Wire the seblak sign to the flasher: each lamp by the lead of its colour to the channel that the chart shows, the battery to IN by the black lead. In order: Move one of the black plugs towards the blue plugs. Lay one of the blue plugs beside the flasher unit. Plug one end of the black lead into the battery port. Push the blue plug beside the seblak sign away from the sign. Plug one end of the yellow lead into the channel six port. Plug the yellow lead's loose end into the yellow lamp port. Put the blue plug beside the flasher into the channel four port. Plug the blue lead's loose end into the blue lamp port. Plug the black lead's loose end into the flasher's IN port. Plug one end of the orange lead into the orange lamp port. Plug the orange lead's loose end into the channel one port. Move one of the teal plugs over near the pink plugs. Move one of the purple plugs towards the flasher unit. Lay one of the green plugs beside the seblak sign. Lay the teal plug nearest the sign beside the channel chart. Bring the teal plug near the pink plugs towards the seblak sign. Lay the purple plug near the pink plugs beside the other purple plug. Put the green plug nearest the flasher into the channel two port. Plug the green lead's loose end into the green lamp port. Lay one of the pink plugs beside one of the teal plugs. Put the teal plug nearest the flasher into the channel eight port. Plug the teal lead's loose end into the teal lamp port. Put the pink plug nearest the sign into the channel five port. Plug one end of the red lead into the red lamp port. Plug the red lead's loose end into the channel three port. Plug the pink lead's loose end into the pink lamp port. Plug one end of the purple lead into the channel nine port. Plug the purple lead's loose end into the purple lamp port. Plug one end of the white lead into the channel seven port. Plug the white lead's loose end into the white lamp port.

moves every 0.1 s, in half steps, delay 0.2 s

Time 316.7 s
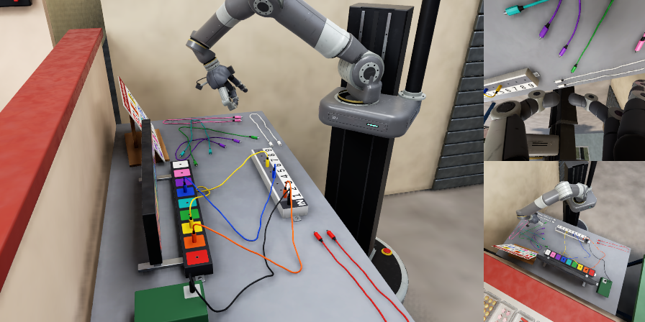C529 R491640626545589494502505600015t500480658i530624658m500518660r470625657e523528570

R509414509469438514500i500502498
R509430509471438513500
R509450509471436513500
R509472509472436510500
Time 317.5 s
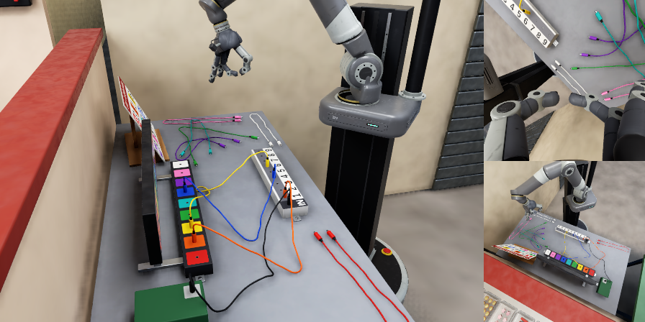C529 R494614630534594489418535545015t500479658i530623659m500518660r470625657e543512583

R507524510469436503500
R505548511466438502500
R507570510465438500500
R507584510462438499500
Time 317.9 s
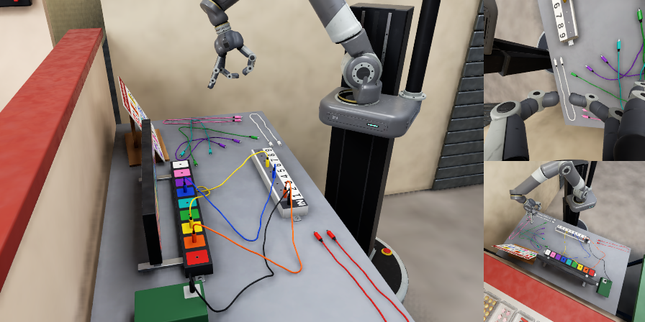C529 R496618632537592484407536491015t500479658i530623659m500518660r470625657e540515590

R507594510458440499500
R507598510453442499500
R507600510452444500500
R507598510450448501500
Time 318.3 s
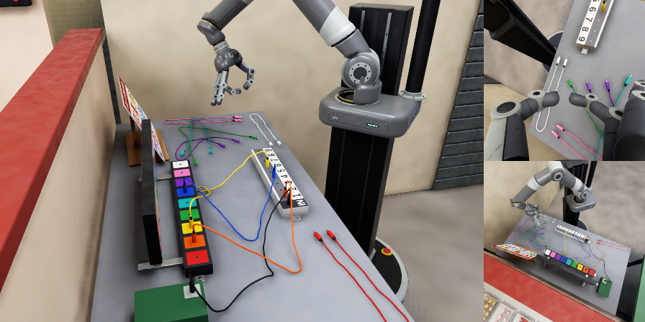C529 R498638634548585476425525439015t500479658i530623659m500518660r470625657e529528601

R506598508452454500500
R503590507461466502500
R502578505473478503500
R503554503486488502500
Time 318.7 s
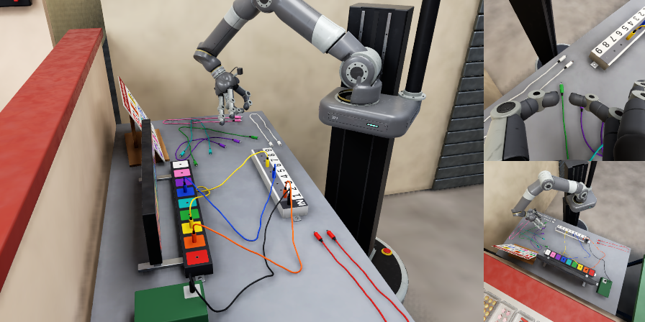C529 R499660636559573466454496411015t500479658i530623659m500518660r470625657e519548615

R502534499494496501500
R500516500
hold
hold
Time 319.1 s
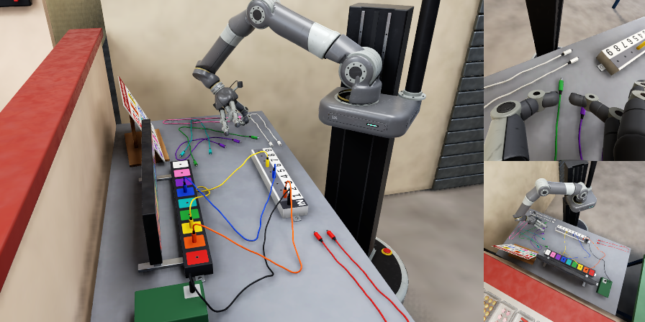C529 R500670636562569463461486409015t500479658i530623659m500518660r470625657e516556619

hold
R520518491502502505500
R538536483503504507500
R543540483503504507500
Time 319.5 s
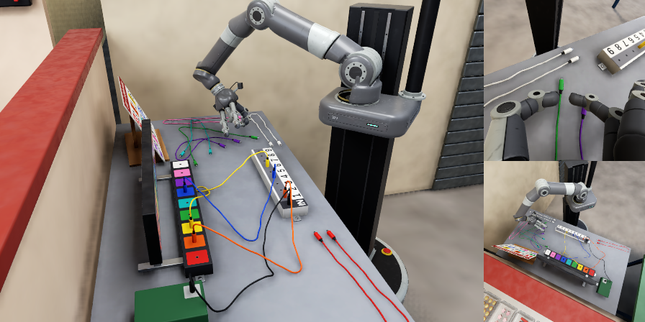C529 R500671636561570463461486409015t500479658i530623659m500518660r470625657e517555619

R536538486503502507500
R520530491
R505522498
R500516500
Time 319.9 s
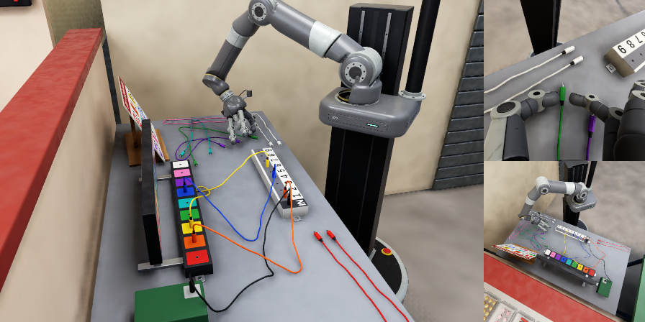C529 R508680633557574463460486410015t500479658i530623659m500518660r470625657e518553619

R500510500
hold
hold
Rt500504500i500502498m500496500
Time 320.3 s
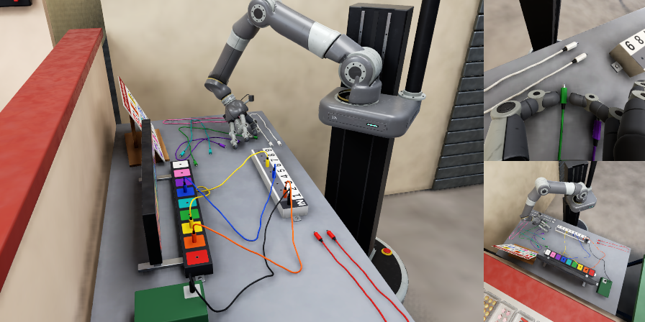C529 R509683633557574464460486410015t500480658i530623659m500518660r470625657e518554620

Rt500505500m500495500
R500502500
Rt500504500m500495500
Rt500503500m500495500
Rt500500501m500500501
